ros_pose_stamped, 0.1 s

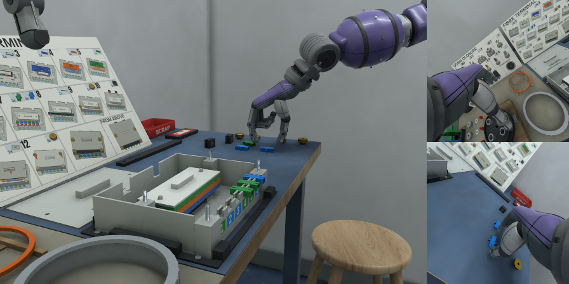R 402 -299 32, 0 0 -100, 99 10 0, 25, tips 14 19 124, 15 74 126, 6 43 74, -10 40 66. L 411 353 255, 0 0 -100, -100 0 0, 96, tips 15 12 123, 21 -106 124, 4 -106 125, -13 -107 122. Base. Camera 153 520 245, 41 -87 -25, -90 -43 -1
right_pose: {position: {x: 0.4018, y: -0.2988, z: 0.0325}, orientation: {x: -0.670, y: -0.742, z: 0.000, w: 0.002}}
right_gripper: {position: 0.0251}
right_thumb: {thumb_x: 0.0144, thumb_y: 0.0188, thumb_z: 0.1245}
right_index: {index_x: 0.0150, index_y: 0.0745, index_z: 0.1257}
right_middle: {middle_x: 0.0064, middle_y: 0.0434, middle_z: 0.0739}
right_ring: {ring_x: -0.0100, ring_y: 0.0401, ring_z: 0.0659}
left_pose: {position: {x: 0.4115, y: 0.3529, z: 0.2550}, orientation: {x: -0.707, y: 0.707, z: 0.000, w: 0.000}}
left_gripper: {position: 0.0960}
left_thumb: {thumb_x: 0.0150, thumb_y: 0.0120, thumb_z: 0.1231}
left_index: {index_x: 0.0211, index_y: -0.1057, index_z: 0.1242}
left_middle: {middle_x: 0.0039, middle_y: -0.1062, middle_z: 0.1253}
left_ring: {ring_x: -0.0126, ring_y: -0.1069, ring_z: 0.1215}
base: {forward: 0.0000, left: 0.0000, turn_left: 0.000}

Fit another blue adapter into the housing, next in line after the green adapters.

right_pose: {position: {x: 0.4018, y: -0.2988, z: 0.0305}, orientation: {x: -0.670, y: -0.742, z: 0.000, w: 0.002}}
right_gripper: {position: 0.0281}
right_thumb: {thumb_x: 0.0154, thumb_y: 0.0168, thumb_z: 0.1245}
right_index: {index_x: 0.0150, index_y: 0.0765, index_z: 0.1257}
right_middle: {middle_x: 0.0064, middle_y: 0.0435, middle_z: 0.0741}
right_ring: {ring_x: -0.0099, ring_y: 0.0401, ring_z: 0.0654}
base: {forward: -0.0002, left: 0.0001, turn_left: 0.000}
